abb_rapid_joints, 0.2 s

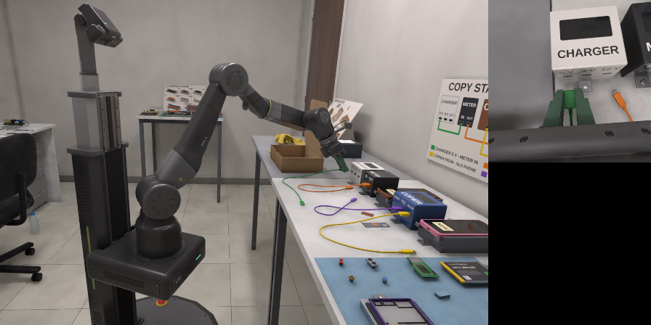R joints -48 40 67 -20 44 36, 603 439 55, 51 22 -83, 40 -92 0, 15. Torso joints 277. Base. Camera 596 -755 382, -31 91 -27, 94 33 4
MoveAbsJ [-48.3,39.8,66.5,-19.8,44.1,35.7], vmax, fine, tool0;
g_MoveTo 14.7;
Set_torso [276.7];
Set_base [0.0,0.0,0.0];

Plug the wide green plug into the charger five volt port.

MoveAbsJ [-48.5,40.0,66.7,-20.3,43.8,36.3], vmax, fine, tool0;
g_MoveTo 0.0;
Set_base [-0.2,-0.1,0.0];
